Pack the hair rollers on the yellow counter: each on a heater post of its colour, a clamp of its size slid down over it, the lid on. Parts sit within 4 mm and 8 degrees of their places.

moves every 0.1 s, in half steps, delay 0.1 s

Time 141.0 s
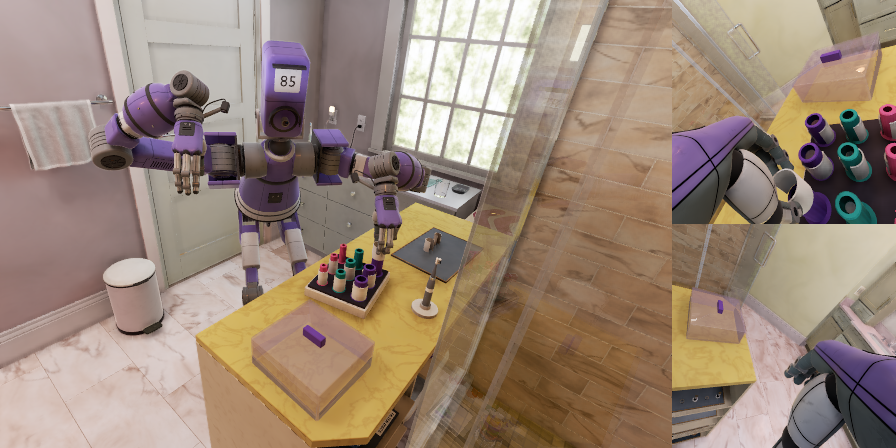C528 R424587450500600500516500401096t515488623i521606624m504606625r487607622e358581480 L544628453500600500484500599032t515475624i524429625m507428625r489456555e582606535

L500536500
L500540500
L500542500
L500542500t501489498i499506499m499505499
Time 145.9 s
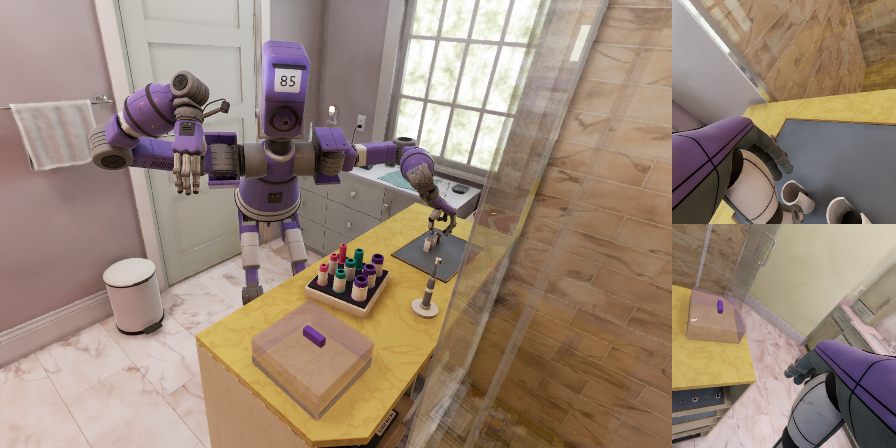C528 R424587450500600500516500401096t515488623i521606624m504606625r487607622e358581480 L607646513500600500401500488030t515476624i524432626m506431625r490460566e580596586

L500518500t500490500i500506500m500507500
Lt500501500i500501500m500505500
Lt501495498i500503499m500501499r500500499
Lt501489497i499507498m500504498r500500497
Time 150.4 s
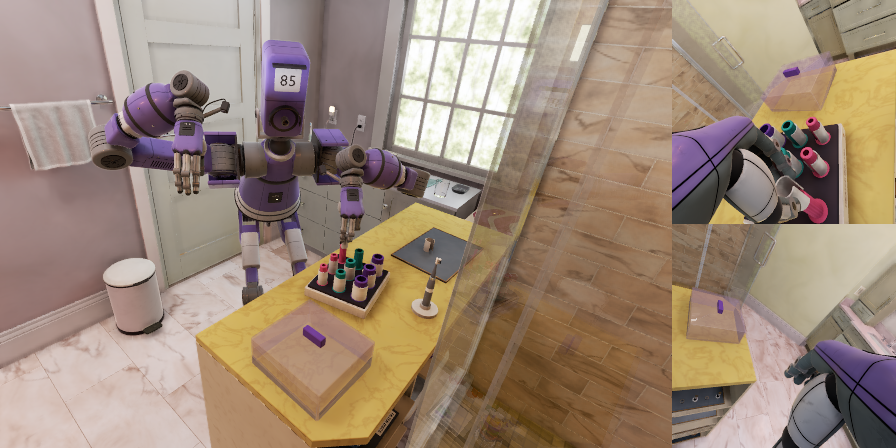C528 R424587450500600500516500401096t515488623i521606624m504606625r487607622e358580480 L520628465500600500488500599018t515471624i524438625m506437625r490457556e579606525

L500542500
L500542500
L500544500t501489497i499507498m500504499
L500540500t500496499i500502499m500502499
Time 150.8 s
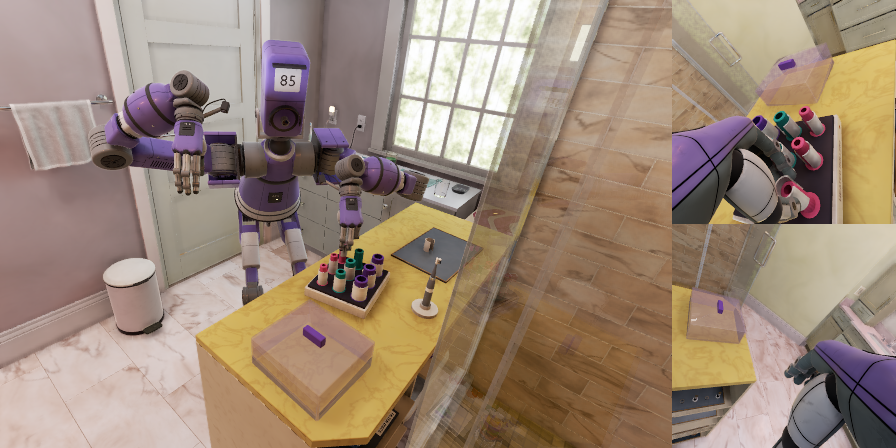C528 R424587450500600500516500401096t515488623i521606624m504606625r487607622e358581480 L520636465500600499488501599018t515471624i524438625m506438625r490457556e579611528

L499534502t500501500i500499500m500499500
L499522502t500501500i500498500
Lt500502500i500498500m500498500
Lt500502500i500498500m500497500
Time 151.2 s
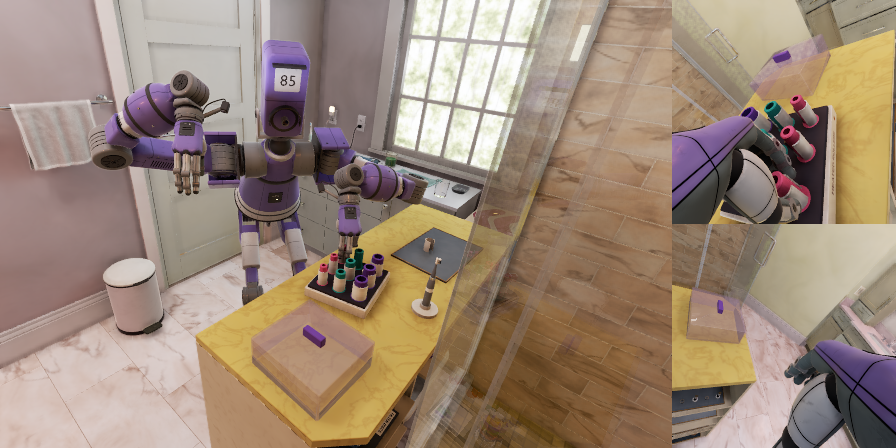C528 R424587450500600500516500401096t515488623i521606624m504606625r487607622e358581480 L520642465500600500488500599022t515473624i524437625m506436625r490457556e579613529

Lt500505500i500493500m500494500r500501502
Lt500505500i500492500m500494500r500501505
Lr500501505
L500498500t500501500r500501506
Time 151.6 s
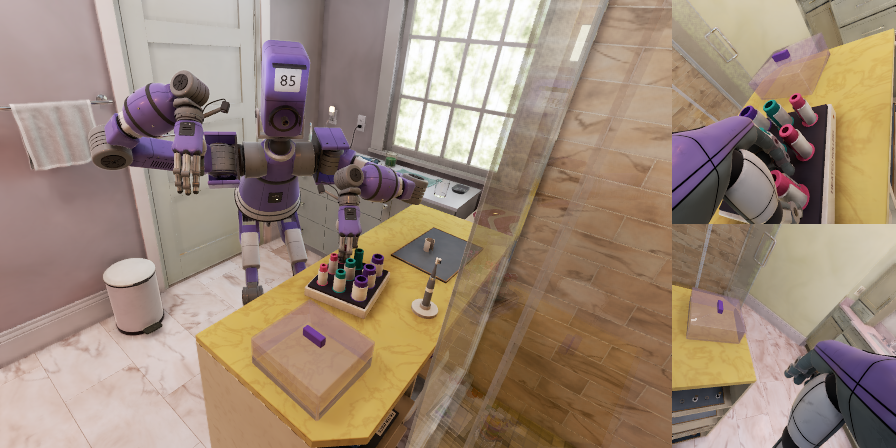C528 R424587450500600500516500401096t515488623i521606624m504606625r487607622e358580480 L520642465500600500488500599033t515477624i524429625m506430625r490458559e579613529

L500486500i499500500r500501505
L501470498r500501504
L501450498e499470489
L500436500e498462485
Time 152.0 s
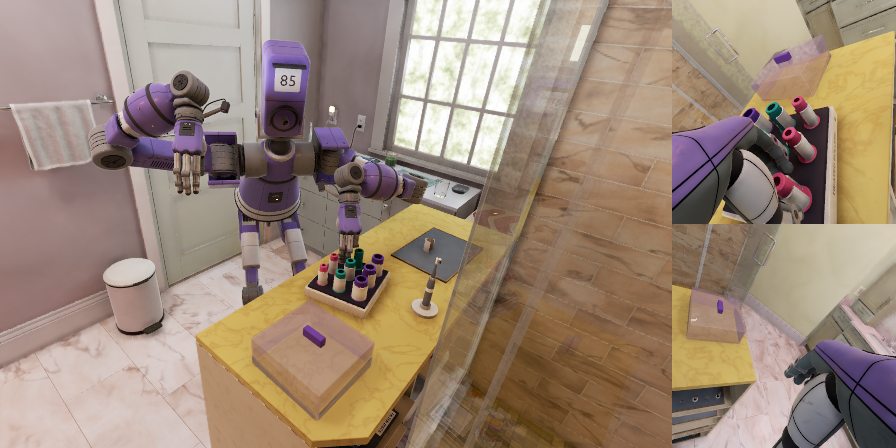C528 R424587450500600500516500401096t515488623i521606624m504606625r487607622e358581480 L520638465500600500488500599035t515478624i523428625m506429625r490459565e579610527

L499432502m500499501
L500432500
L501444498
L500460500
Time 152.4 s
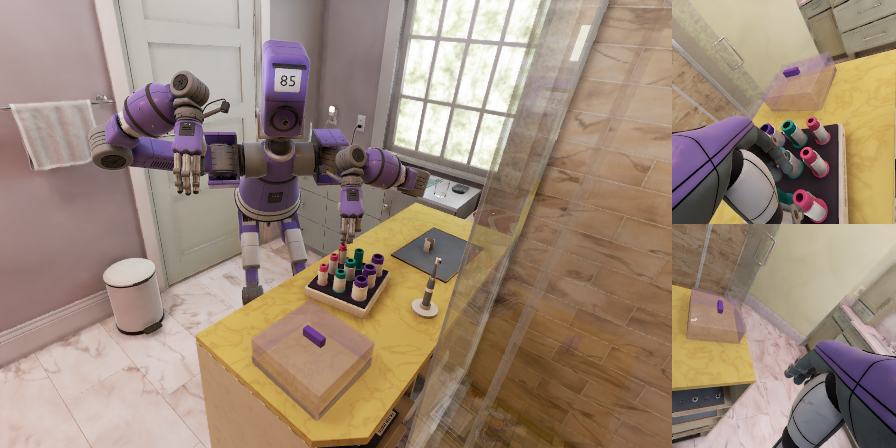C528 R424587450500600500516500401096t515488623i521606624m504606625r487607622e358581480 L520626465500600499488501599035t515478624i523428625m506428626r490460566e579605525

L500478500
L500492500
hold
hold
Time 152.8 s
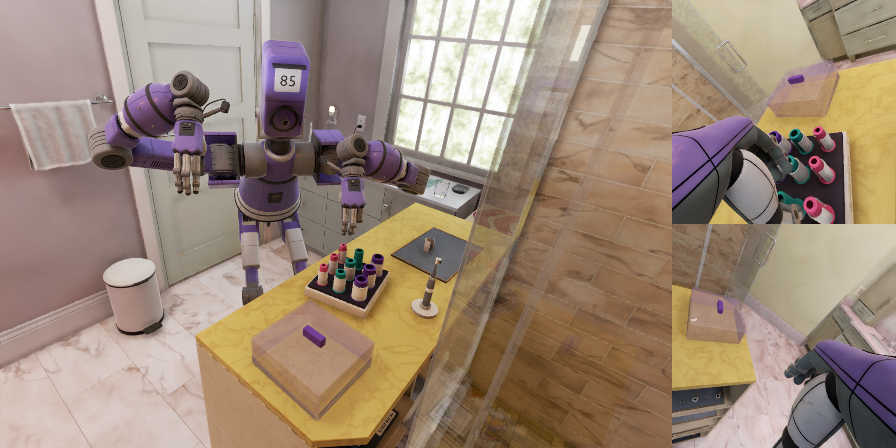C528 R424587450500600500516500401096t515488623i521606624m504606625r487607622e358581480 L520620465500600500488500599035t515478624i523428625m506428626r490460566e578602523

B497502500
B489508502
B480515505
L503498505500500500500 B476518506
B481514505
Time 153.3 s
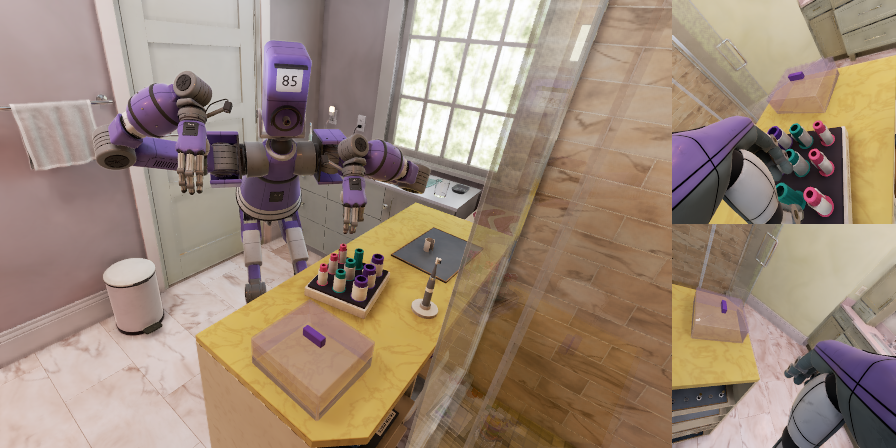C528 R427587456500600500517500401096t515488623i521606624m504606625r487607622e362581487 L523620472500600500487500599035t515478624i523428625m506428626r490460566e581602532

hold
hold
hold
hold
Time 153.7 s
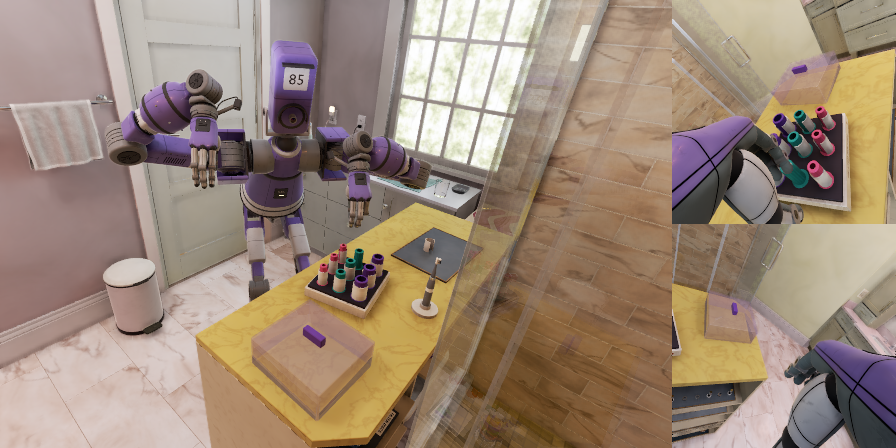C528 R430587459500600500517500401096t515488623i521606624m504606625r487607622e363581489 L525620476500600500487500599035t515478624i523428625m506428626r490460566e582602535

hold
hold
hold
L512502505500492500500t500503500i500497500m500497500
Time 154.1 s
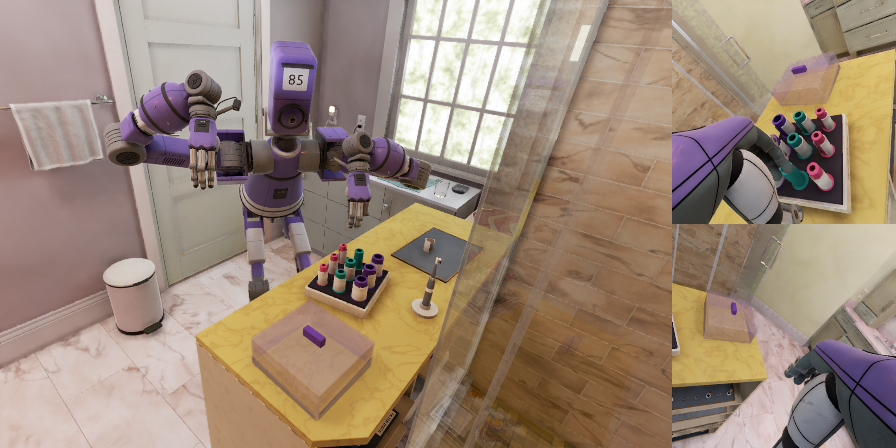C528 R430587460500600500517500401096t515488623i521606624m504606625r487607622e363581489 L525620476500600500487500599035t515478624i523428625m506428626r490460566e582602535

L523502510500484500500
L539504516500476500500t500503500
L551506518500468500500
L559506520500462500500
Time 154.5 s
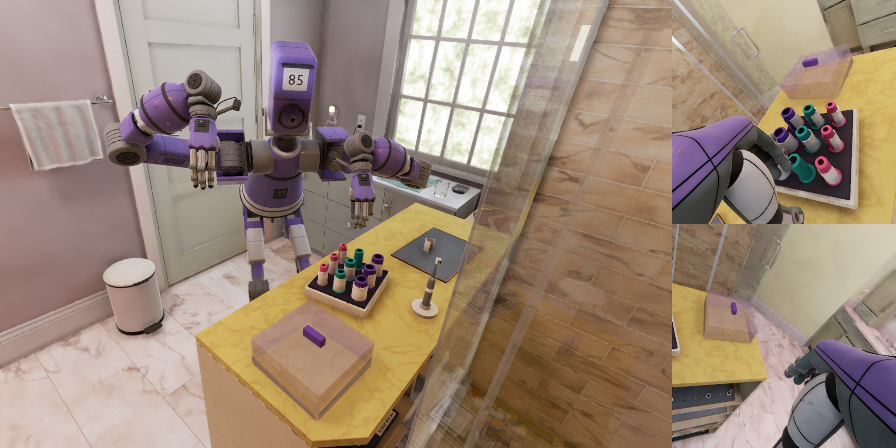C528 R430587460500600500517500401096t515488623i521606624m504606625r487607622e363581489 L531621478500600500474500597041t515481624i523426625m506425626r490460566e584602540

L563506523500460500500
L561506524501460498500e514488542
L563506523501460498500e511480542
L561506521500460500500e510486540
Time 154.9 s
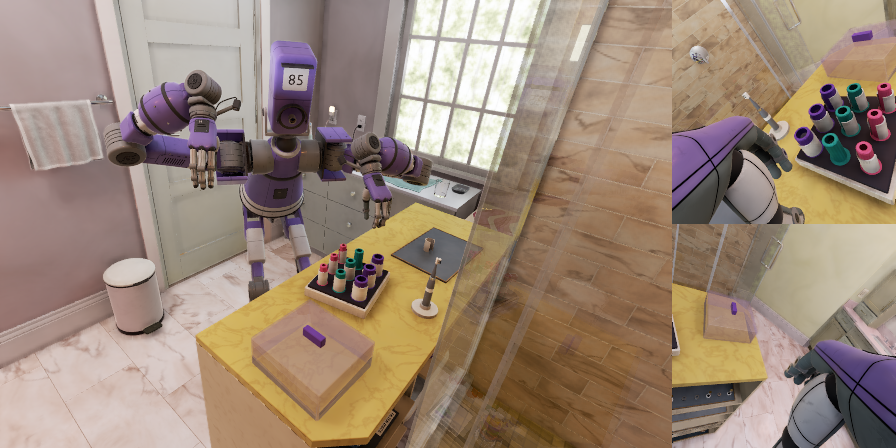C528 R430587460500600500517500401096t515488623i521606624m504606625r487607622e363581489 L544622483500600500447500585041t515481624i523426625m506425626r490460566e587600549

L561506521500460500500e510494538
L561506524500460500500
L563506523501460498500
L561506521501460498500
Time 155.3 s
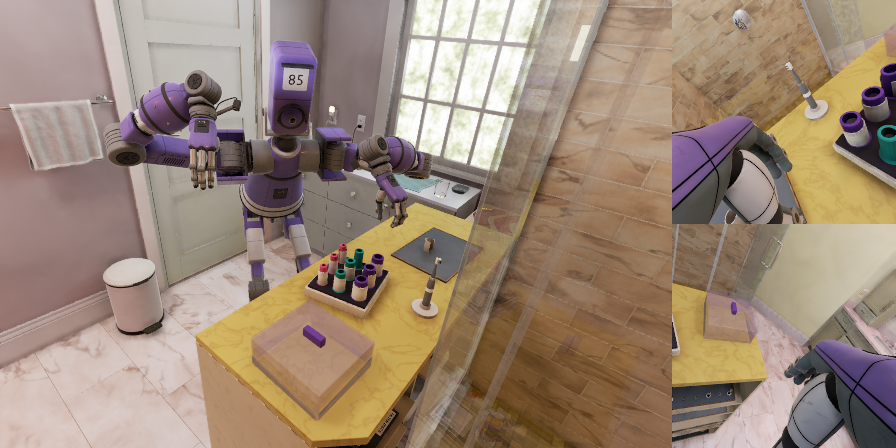C528 R430587460500600500517500401096t515488623i521606624m504606625r487607622e363581489 L557624488499600500425500566041t515481624i523426625m506425626r490460566e588600556

L561508521500460500500
L561508524500460500500
L563506523501460498500e505490531
L563506523501460498500e502480528
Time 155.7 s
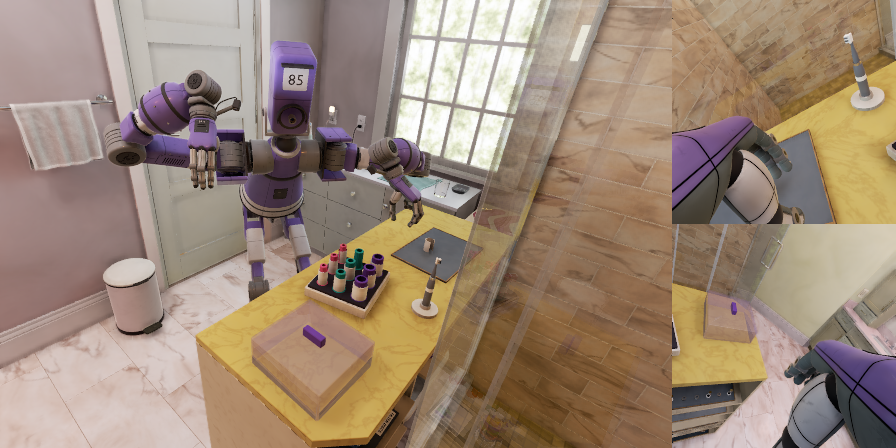C528 R430587460500600500517500401096t515488623i521606624m504606625r487607622e363581489 L570625492499600500409499542041t515481624i523426625m506425626r490460566e589600562

L561506521498460499500e502480528
L560510523498460499500e502482525
L560514523500462500500e500486521
L563520523500460500500e501492520
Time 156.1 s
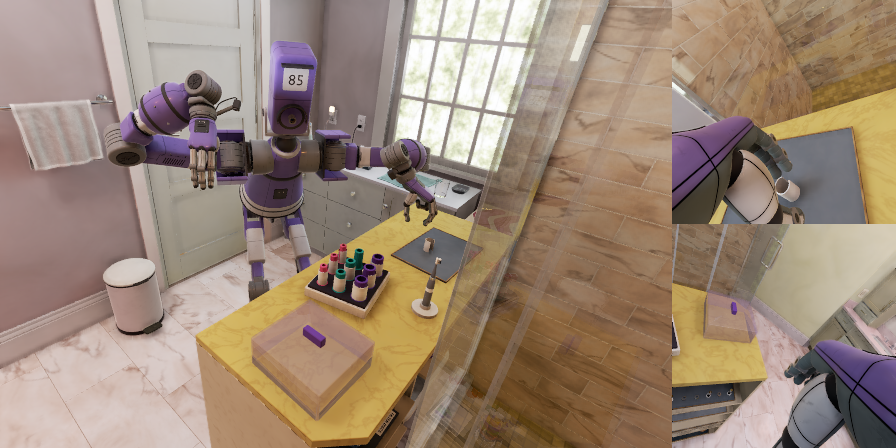C528 R430587460500600500517500401096t515488623i521606624m504606625r487607622e363581489 L583627497500600500401500514041t515481624i523426625m506425626r490460566e589596568

L560528523501462498500e501498514
L552542519501466498500e502504510
L544554517500472500500
L525552508500484500500
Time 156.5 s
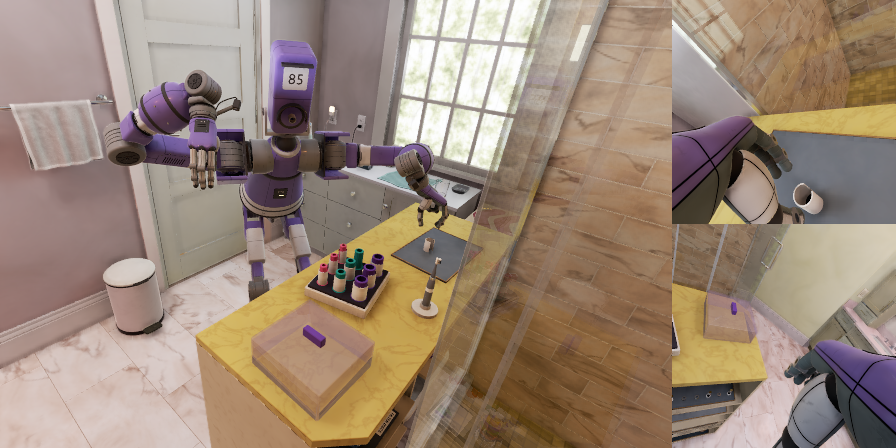C528 R430587460500600500517500401096t515488623i521606624m504606625r487607622e363581489 L594634501500600500401500488041t515481624i523426625m506425626r490460566e589597570

L510546504
L500528500
hold
hold
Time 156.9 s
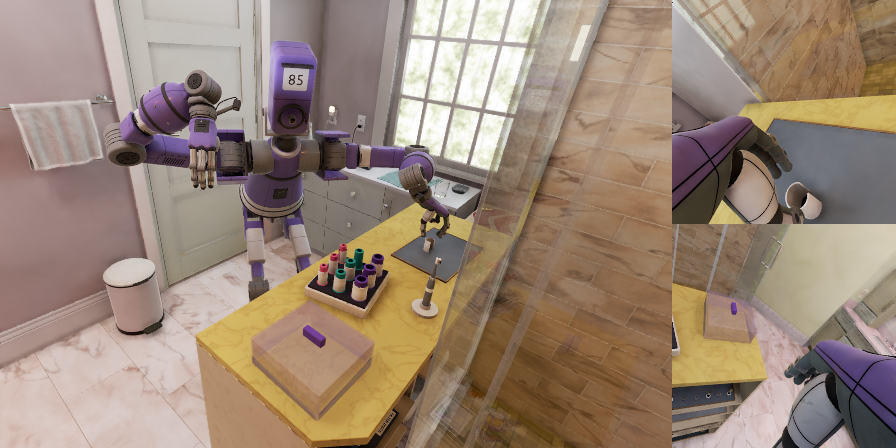C528 R430587460500600500517500401096t515488623i521606624m504606625r487607622e363581489 L597642502500600500401500483041t515481624i523426625m506425626r490460566e589598571

hold
hold
L500514500
L500528500t500497500i500503500m500504500
L500534500t500491500i500508500m500509500
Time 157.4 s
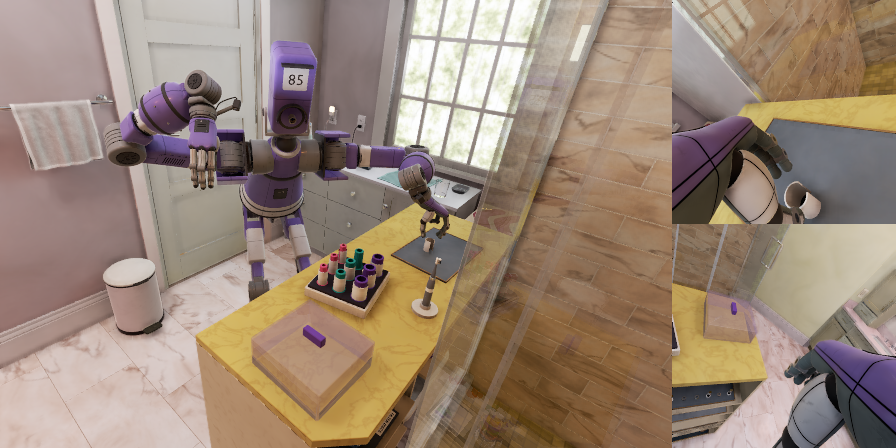C528 R430587460500600500517500401096t515488623i521606624m504606625r487607622e363581489 L597644502500600500401500483041t515481624i523426625m506425626r490460566e589599571

L500530500t500497500i500503500m500503499
L500518500t500494499i500503499m500503498r500500499
L500508500t500499500i500502500m500503500r500500501
Lt500497500i500504500r500500501
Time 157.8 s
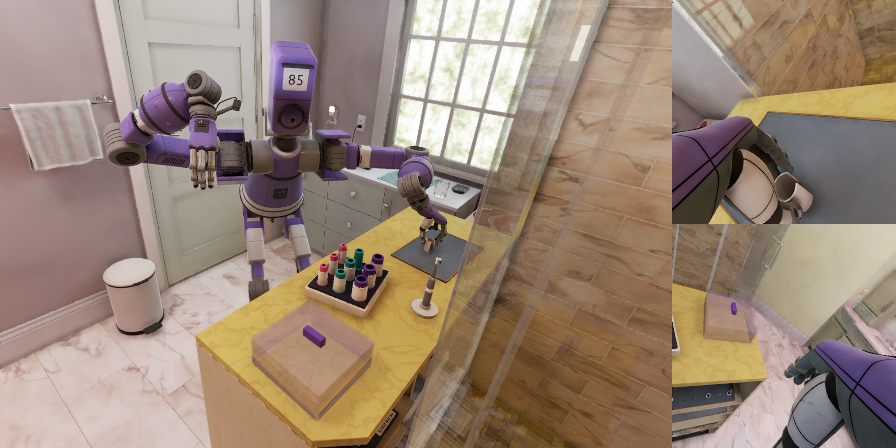C528 R430587460500600500517500401096t515488623i521606624m504606625r487607622e363581489 L597649502500600500401500483030t515475624i523431625m506431625r490460565e589600571

Lt500502500m500499500
Lt500498500i500501500m500501500
L498498499t501491498i500502499m500504498r500500498
L497482497t501487498i500504499m500506499r500500497
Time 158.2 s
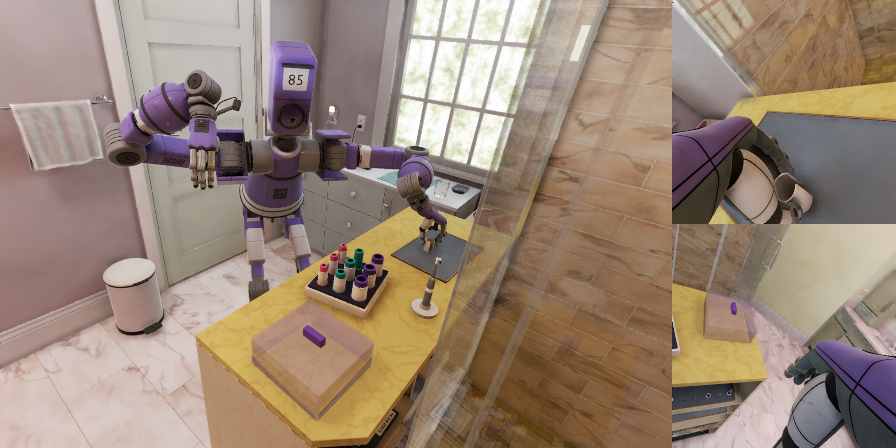C528 R430587460500600500517500401096t515488623i521606624m504606625r487607622e363581489 L597649502500600500401500483028t515475624i524433625m506433625r490460566e589600571

L492460493500504500500t501491498i500503499m500504499r500500497
L476442485500516500500t501491498i499505499m500505499r500500497
L460434473500526500500m500505498r500500497
L448442465500534500500t501490498i499507499m500507498r500500497
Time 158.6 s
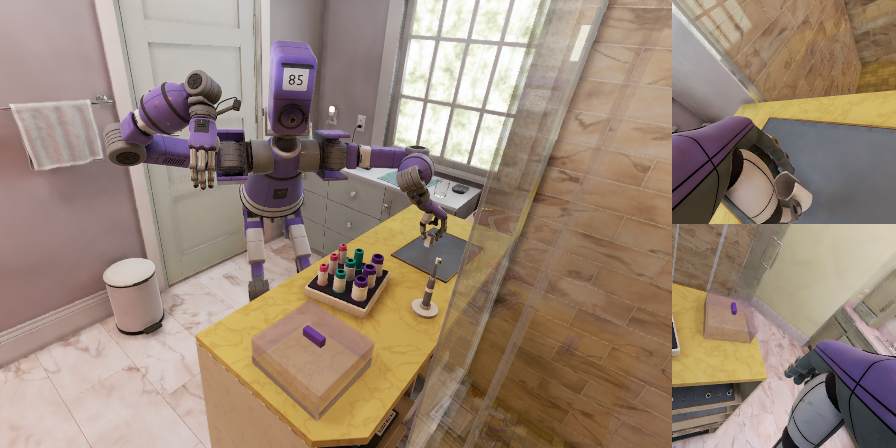C528 R430587460500600500517500401096t515488623i521606624m504606625r487607622e363581489 L593640500500600500400500490025t515473624i524433625m506433625r490459562e589598569

L442456460500538500500t501489498r500500497e501478472
L439470460500540500500t501488497r500499497
L439480460500538500500
L439484460500540500500r500499498
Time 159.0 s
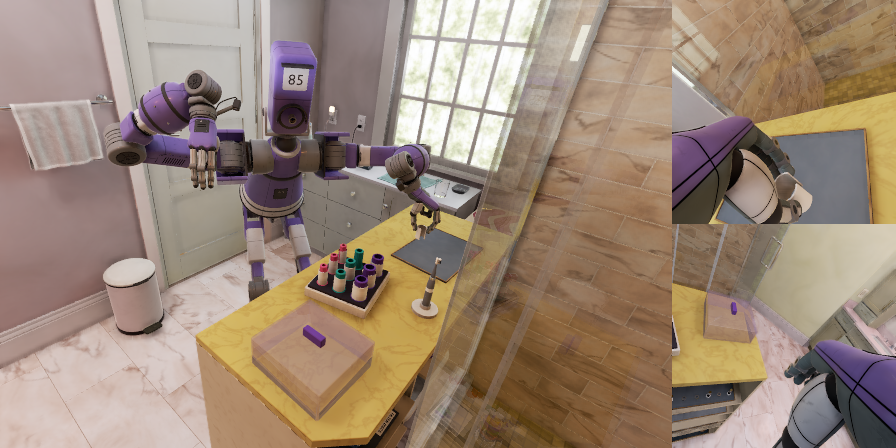C528 R430587460500600500517500401096t515488623i521606624m504606625r487607622e363581489 L581631492500600500401500517025t515474624i524434626m506434625r490459558e589594562

L439488460500540500500t501487497i499506498r500499498
L439488460499538502500
L439490460499538502500r499499499
L439490460500540500500t501486496m500507497e493488465
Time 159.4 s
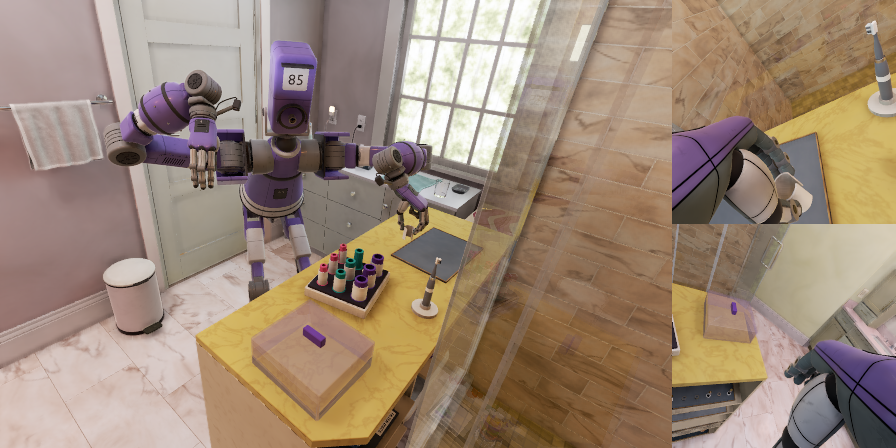C528 R430587460500600500517500401096t515488623i521606624m504606625r487607622e363581489 L569628484500600500410500544025t515473624i524434625m506434625r490458556e588592555

L439490460500540500500e493486465
L440488459500538500500i499507498e491486468
L442488460499538502500e489488467
L441490462499540502500t501485496
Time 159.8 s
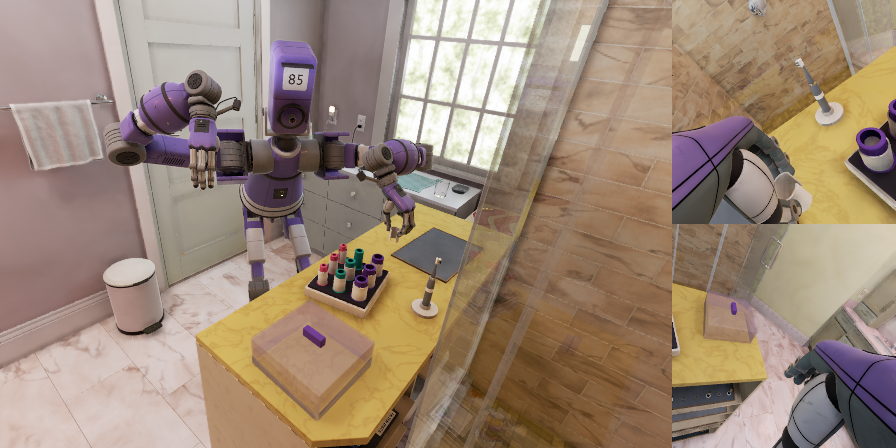C528 R430587460500600500517500401096t515488623i521606624m504606625r487607622e363581489 L556626475501600500426500567025t515473624i524434625m506434625r489457556e586590548

L439488460499540502500
L442490460500538500500
L440492459500538500500
L442494460500538500500
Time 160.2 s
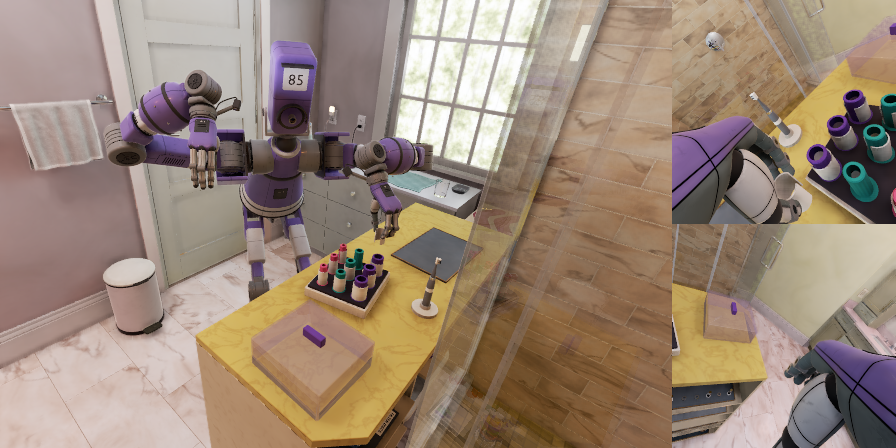C528 R430587460500600500517500401096t515488623i521606624m504606625r487607622e363581489 L543624467500600500448500585025t515473624i524434625m507434625r489457556e583588540

L444496464499536502500e485492466
L454502471499530502500
L467506480499522502500
L484506488
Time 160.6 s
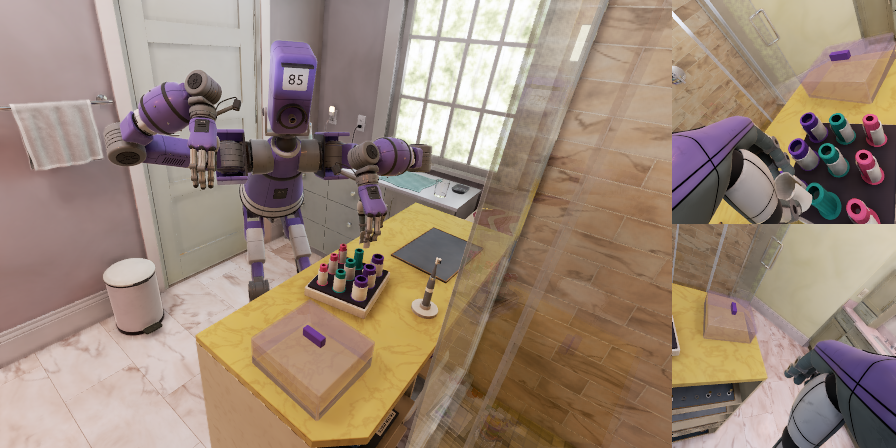C528 R430587460500600500517500401096t515488623i521606624m504606625r487607622e363580489 L533624460500600500470500595025t515473624i524434625m507434625r489457556e580588534

L494502495500504500500
hold
L502500501
hold
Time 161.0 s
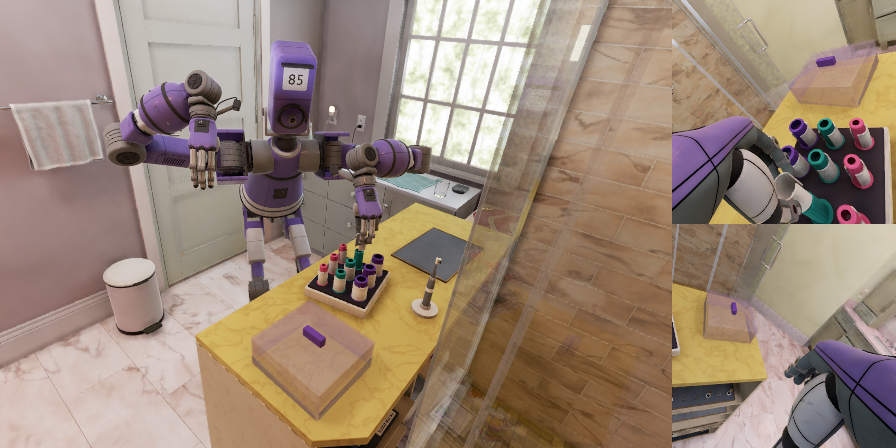C528 R430587460500600500517500401096t515488623i521606624m504606625r487607622e363580489 L531624459500600500473500596025t515473624i524434625m507434625r489457556e580588533

hold
L499504502
L499508502
L499514502
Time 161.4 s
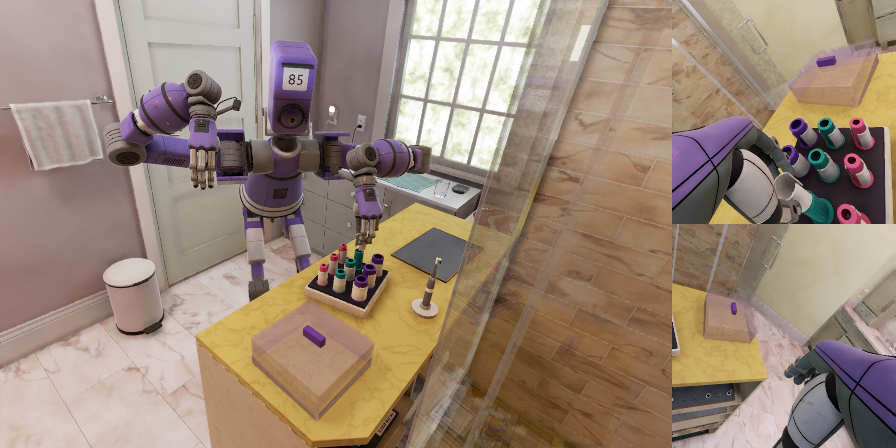C528 R430587460500600500517500401096t515488623i521606624m504606625r487607622e363580489 L531625459500600500473500596025t515473624i524434625m507434625r489457556e580589534

L500520500
L500526500
L500530500
L500536500
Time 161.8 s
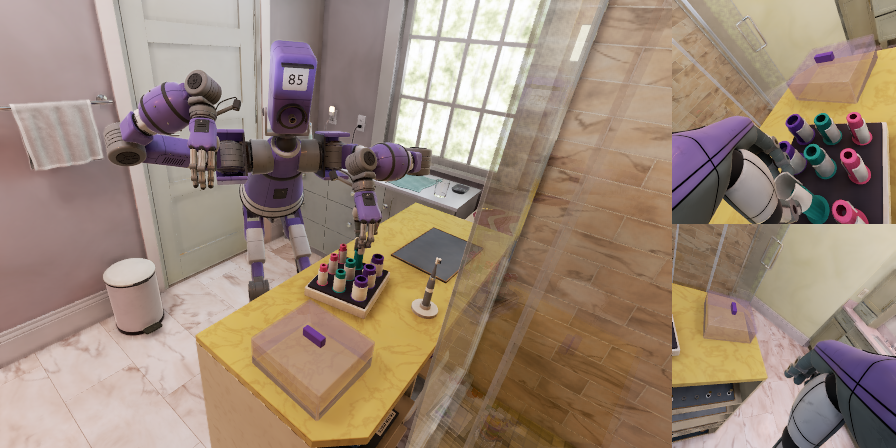C528 R430587460500600500517500401096t515488623i521606624m504606625r487607622e363580489 L531629459500600500473500596025t515473624i524434625m506434625r489457556e581591534

L500542500
L500546500
L500544500t502488497i499505499m500505498
L500542500t501496499i500502499m500502499e503510503
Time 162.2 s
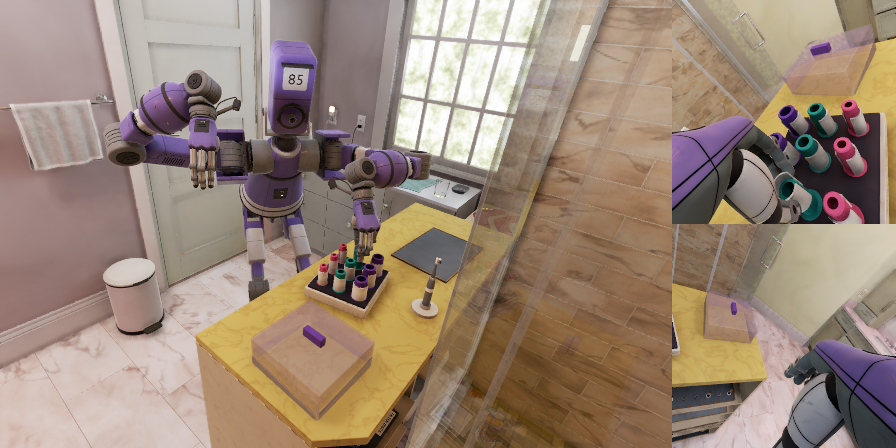C528 R430587460500600500517500401096t515488623i521606624m504606625r487607622e363581489 L531636459500600500473500596025t515473624i524434625m507434625r489457556e581595534

L500536500t500501500i500499500m500499500e502508501
L499524502t500501500i500499500m500499500
Lt500502500i500498500m500498500
Lt500502500i500498500m500498500
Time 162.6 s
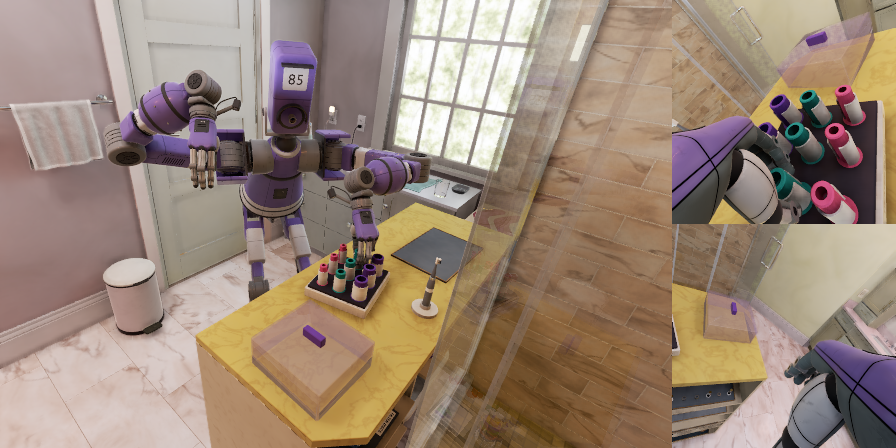C528 R430587460500600500517500401096t515488623i521606624m504606625r487607622e363580489 L531642459500600500473500596028t515475624i524432625m507432625r489457556e581596534

Lt500506500i500494500m500494500r500501502
Lm500494500r500501505
Li500496500r501501505
L500498500r501501506
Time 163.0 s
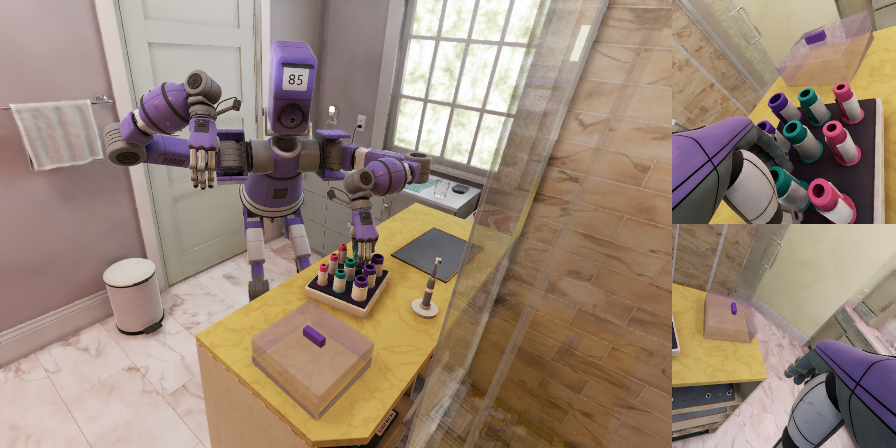C528 R430587460500600500517500401096t515488623i521606624m504606625r487607622e363580489 L531642459500600500473500596039t515480624i524427625m507426625r489458559e581596534

L500484500r500501505
L501468498r500501504
L501450498
L500438500
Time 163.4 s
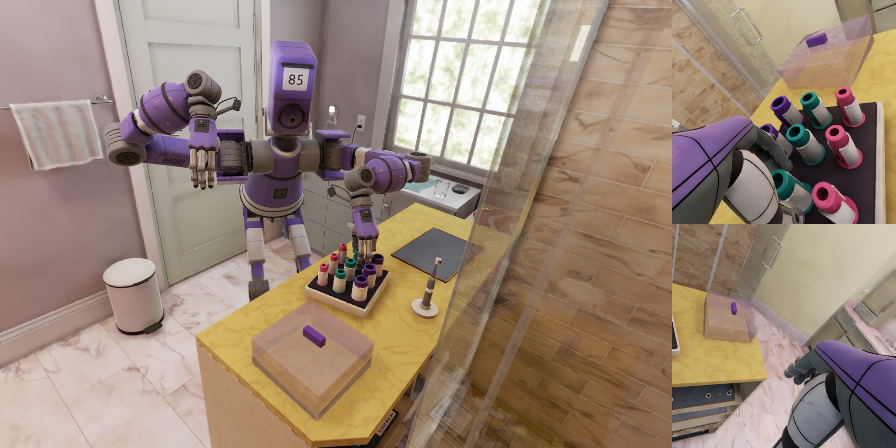C528 R430587460500600500517500401096t515488623i521606624m504606625r487607622e363580489 L531638459500600500473500596041t515481624i524426625m507425625r490460565e581594534

L500432500
L500430500
L500444500e496470499
L500462500
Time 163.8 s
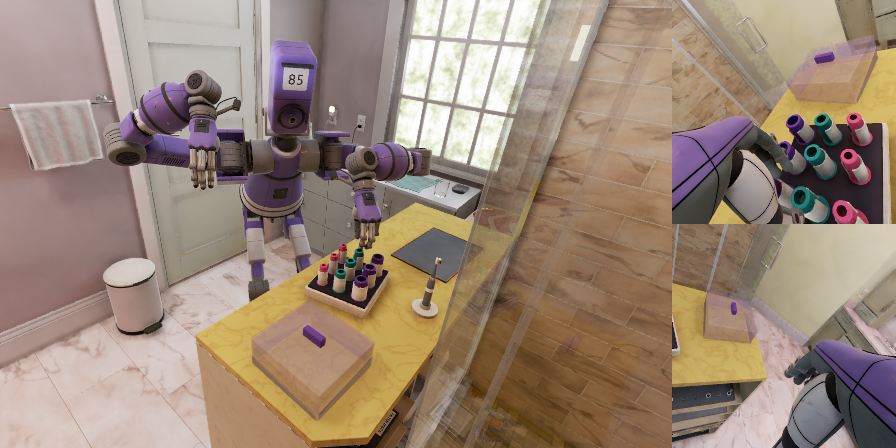C528 R430587460500600500517500401096t515488623i521606624m504606625r487607622e363580489 L531624459500600500473500596041t515481624i524426625m507425625r490460566e580588533

L500478500
hold
hold
hold
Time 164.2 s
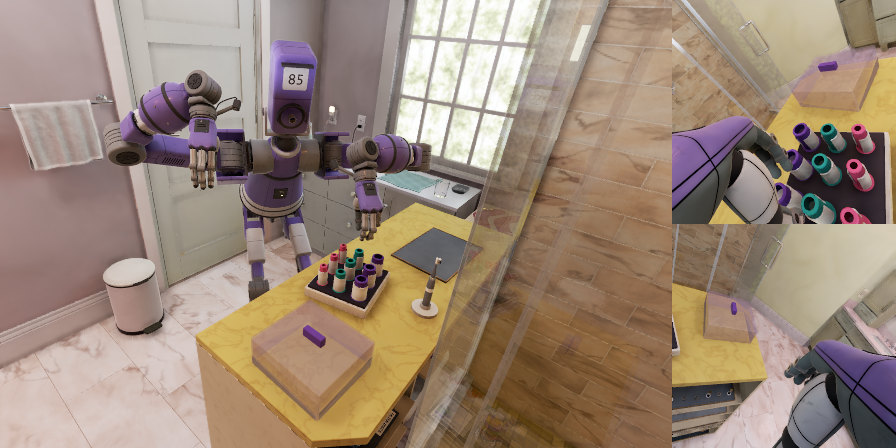C528 R430587460500600500517500401096t515488623i521606624m504606625r487607622e363580489 L531620459500600500473500596041t515481624i524426625m507425625r490460566e580586533

B501499500
B502496500
B505492499
B508487498
B511482498
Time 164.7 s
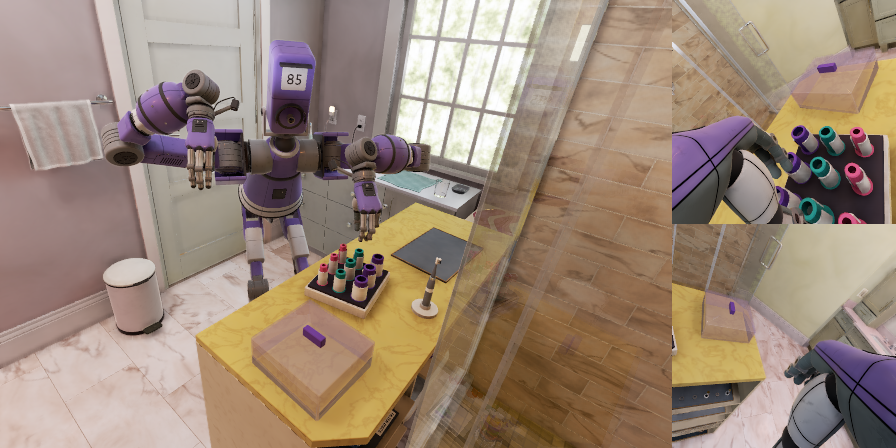C528 R427587457500600500517500401096t515488623i521606624m504606625r487607622e360580486 L529620457500600500473500596041t515481624i524426625m507425625r490460566e577586530

B514477498
B517473497
B518470496
B520467496
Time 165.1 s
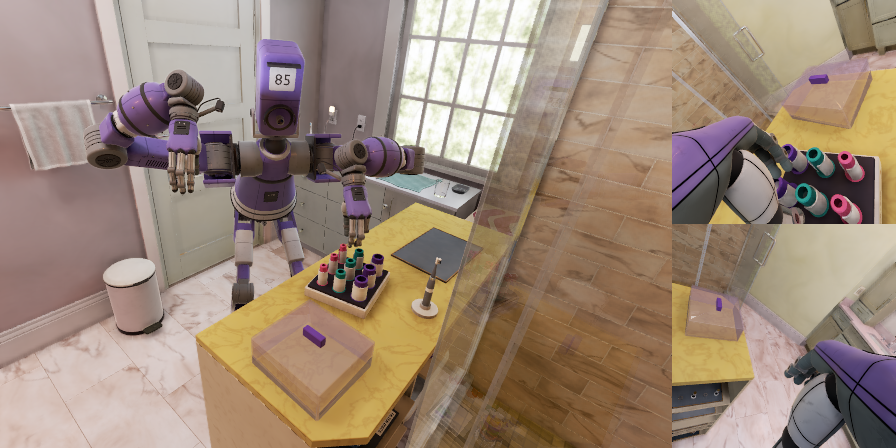C528 R419587449500600500516500401096t515488623i521606624m504606625r487607622e354580480 L521620448500600500474500596041t515481624i524426625m507425625r490460566e571586523

B521464496
B523462496
B523462496
B524461496
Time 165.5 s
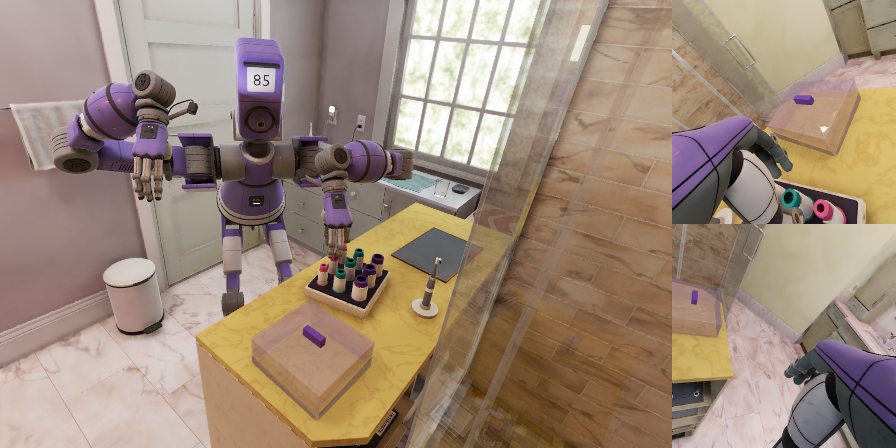C528 R405587435500600500515500401096t515488623i521606624m504606625r487607622e339580466 L506620432500600500475500597041t515481624i524426625m507425625r490460566e556586505

B524461495
B524461495
B523462496
B521464496
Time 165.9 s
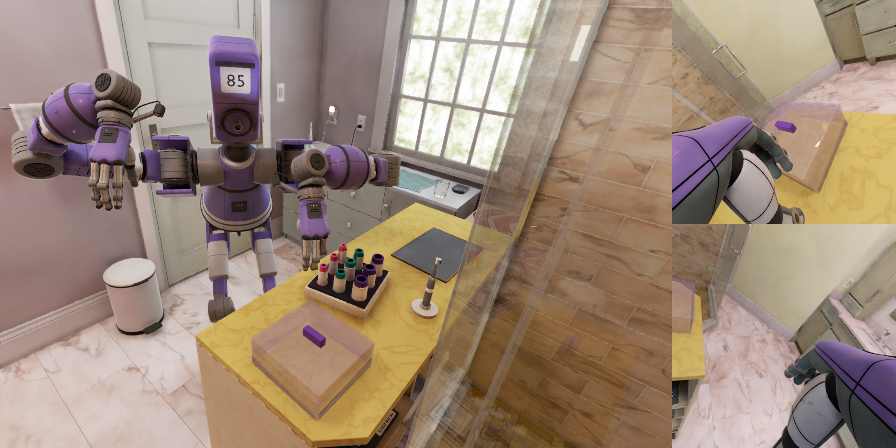C528 R390587421500600500514500401096t515488623i521606624m504606625r487607622e325580453 L492620417500600500476500597041t515481624i524426625m507425625r490460566e543586490

B520467496
B519470497
B517473497
B514477497
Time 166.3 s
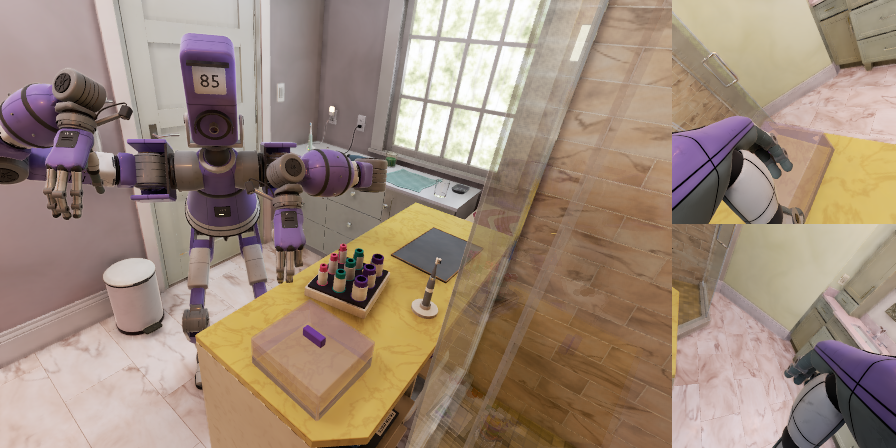C528 R379587410500600500513500401096t515488623i521606624m504606625r487607622e314580443 L480620405500600500477500597041t515481624i524426625m507425625r490460566e532586477

B511481498
B508486499
B506490499
hold
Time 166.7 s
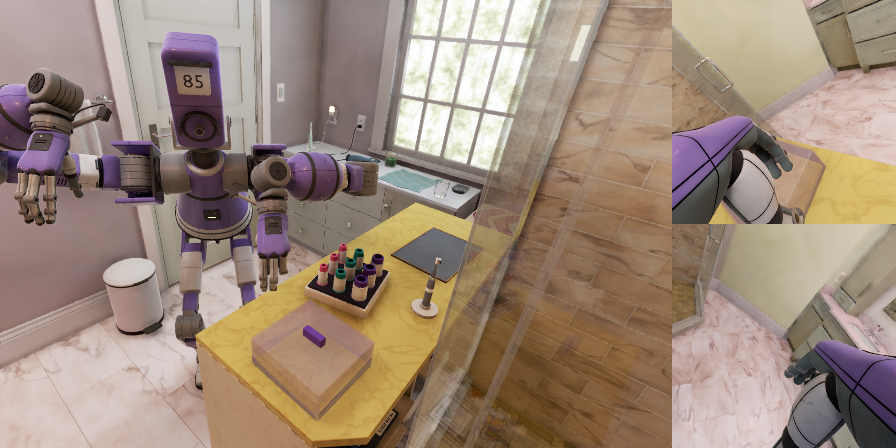C528 R373587405500600500512500401096t515488623i521606624m504606625r487607622e308580438 L474620400500600500478500597041t515481624i524426625m507425625r490460566e527586471

hold
hold
L507498495500506500500t500496500i500503500m500503500
L513498488500514500500i500504500m500504500
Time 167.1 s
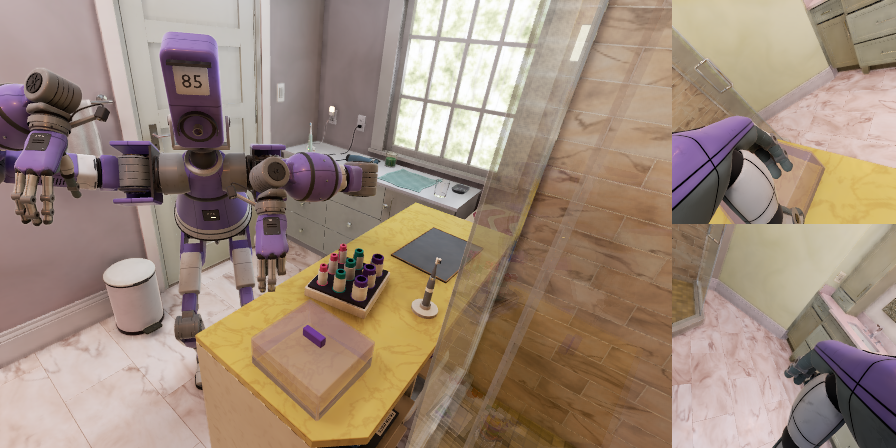C528 R373587405500600500512500401096t515488623i521606624m504606625r487607622e308580438 L475620399500600500479500598040t515480624i524426625m507426625r490460566e527586471

L526502480500524500500t500499500i499500500m500500501
L532506475500532500500t501494499i499502500m500502500r500500499
L538508472500536500500t500499500i499500500m499500500r500500501
L539510470500536500500t500494499i500503500m500504499r500500499
